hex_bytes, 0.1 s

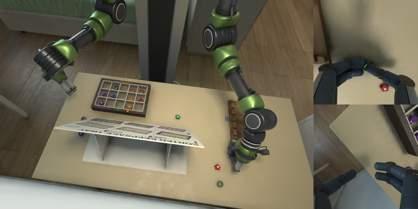R -385 668 442, 0 100 0, 78 0 -63, 36, tips 0 -28 130, 12 26 131, -12 26 131. L 336 728 153, 0 100 0, -19 0 -98, 5, tips 0 11 129, 12 -11 131, -12 -11 131. Base. Camera 730, 3 88 48, 100 -3 0

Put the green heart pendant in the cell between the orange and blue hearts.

800800800800800800B648008008008008008008008008008037FD7D1800800800FFF800800800800800800800800800800800800
